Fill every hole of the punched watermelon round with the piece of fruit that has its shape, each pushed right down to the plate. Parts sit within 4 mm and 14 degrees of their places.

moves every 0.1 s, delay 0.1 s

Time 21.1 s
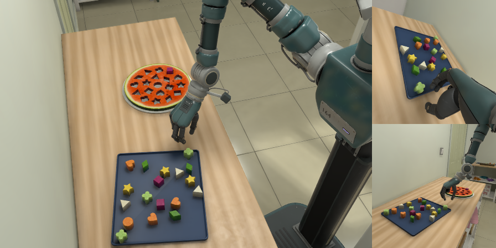C548 R502748460500600500435500424033t515523625i523571626m507571625r490540566l479539559e527623502

R505508484e490511494
R502505493e495508500
Re499505503
hold
R502499500
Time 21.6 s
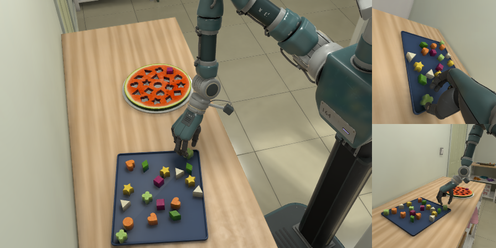C548 R503751454500600499437500423033t515523625i523571626m507571625r490540566l479539559e524626500

hold
hold
R500501501
R500502503500500501500
R500504503
R500507502
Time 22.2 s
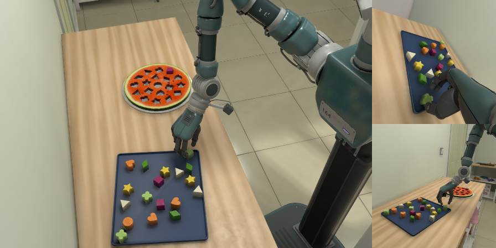C548 R503752454500600499437499423033t515523625i523571626m507571625r490540566l479539559e524626501

R501509501
R501510500
R502509499
R502508499e496511507
Re498508508
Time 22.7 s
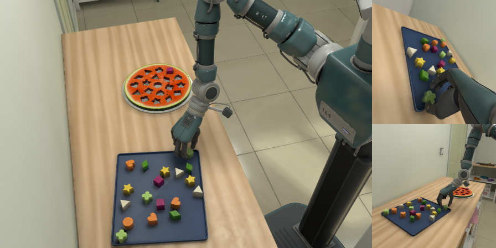C548 R503757455500600499437499423033t515523625i523571626m507571625r490540566l479539559e521632501

R501501500
hold
hold
Rt500504500i500497500m500497500
Rt500506500i500495500m500495500
Rt500506500i500495500
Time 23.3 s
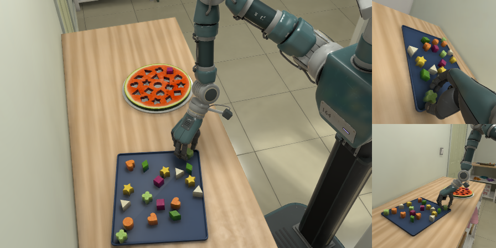C548 R502758455499600499437499423032t515524625i523570626m507570625r490540566l479539559e521632502

Rt500506500i500494500m500495500
Rt500501500i500494500m499500500
Rt500503499i500498500m500499500
Rt500508498i500498499m500497499r500500498l500500499
Rt501513496i499496498m500495498r500500497l500500497
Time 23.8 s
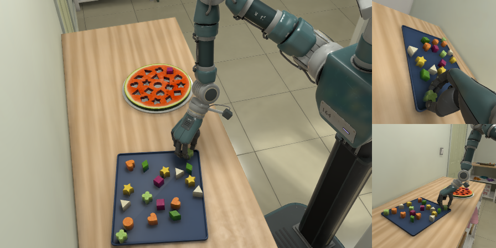C548 R502758455499600499437499423023t515528625i524565626m506566625r490540566l479539559e521632502

Rt501513496i499495498l501500497
Rt501513497i499493498m500494498r500500497
Rt501511497r500500497l501501498
Rl500500498
R501498500r500500497l500500498
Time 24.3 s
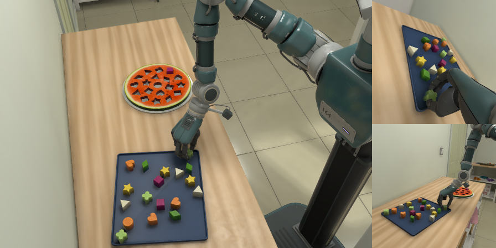C548 R502758455499600499437499423020t515530624i524565625m507565625r490540562l479540555e521632502

R501492500l500500498
R501484501m499494498r500501497l500501498
R500474506
R497468516500501500500
R491472533500502500500r500501498l500501498
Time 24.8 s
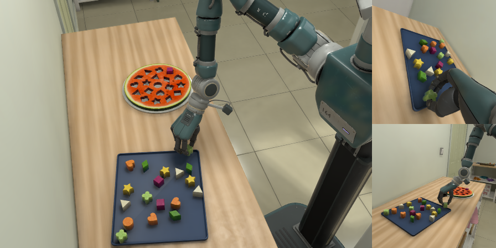C548 R502750457499600499437499423019t515530624i524564625m506565625r490541558l479540553e528624508

R487482548500504500500
R485491556500505500500
R485495556501505500500
R486497553501505500500r500501499l500501500
R487498551501505500500e540531546
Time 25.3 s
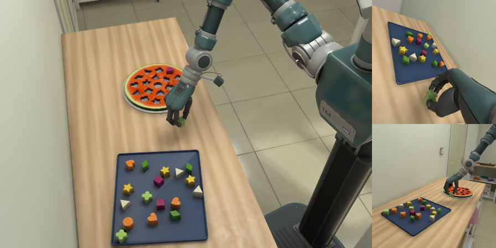C548 R495743483500600499431499427019t515530624i524564625m506565625r490542557l478541551e550632539

R487498551501505500500e536531536
R487498552500505500500e531528528
R487498553500505501500
R486498554500505501500
R485499554501505500500
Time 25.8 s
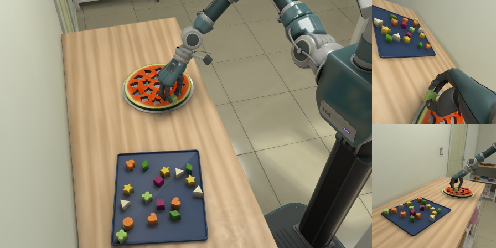C548 R487743511500600499425499434019t515530624i524564625m506565625r490543556l478542551e565645553

R485499554501505500500
R486499555501506500500
R486498555500506501500e502519505
R486500555500505500500e498523504
R486502554501505500500
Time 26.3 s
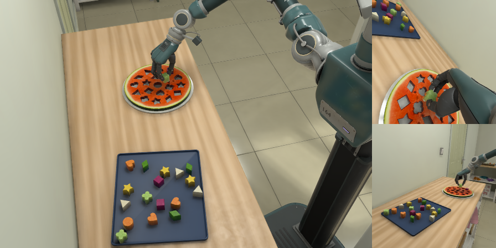C548 R478744540500600499419499441019t515530624i524564625m506565625r490543556l478542551e568654556

R487505550501505500500
R489508544
R492510531501502501500
R495511518
R499508507
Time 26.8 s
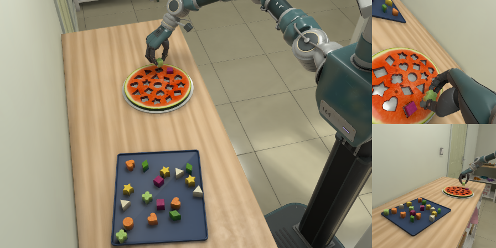C548 R472748563500600500416500446019t515530624i524564625m506565625r490543556l478542551e561663555

hold
hold
hold
R501499500
R501500500
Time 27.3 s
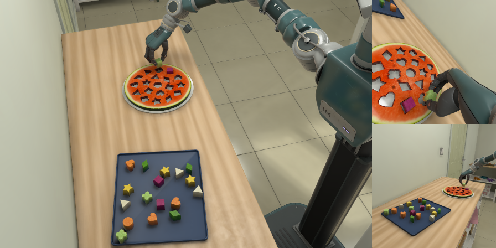C548 R472749564499600501416500446019t515530624i524564625m506565625r490543556l478542551e561664555

R501503499500498499500
R501506498500497499500
R501509498
R501510498500499500500
R501510499
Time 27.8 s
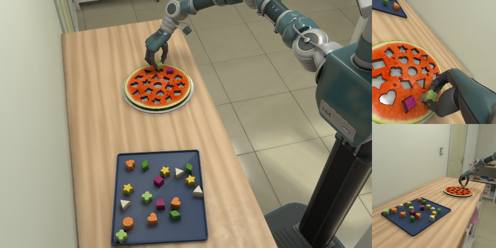C548 R472754564501600501418501443019t515530624i524564625m506565625r490543556l478542551e558666554

R501510499
R502510499
R502509499
R502509499
R502509499
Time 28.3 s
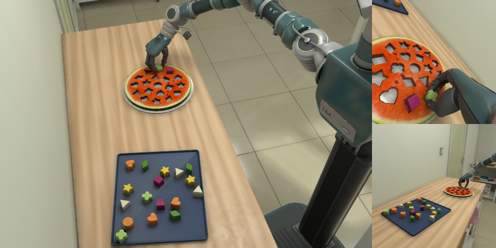C548 R472759564501600501418501443019t515530624i524564625m506564625r490543556l478542551e556668553

hold
hold
hold
R501504499t501507499i499495499m500497499
R501503499t500502500i500499500m500499500
R501501499t500499500i500501500m500501500
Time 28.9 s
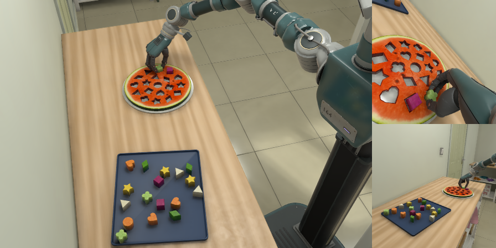C548 R472759564500600501418501443020t516530624i524564625m506565625r490543556l478542551e556669553

R502500499t500498500i500502500m500502500
Rt500498500i500502500m500502500
R502499498t500497500i500503500m500503500
R502493498t499493500i500506500m500506500r500499502l500499501
R501486497t499492500i500507500r500497503l501498505e505500503
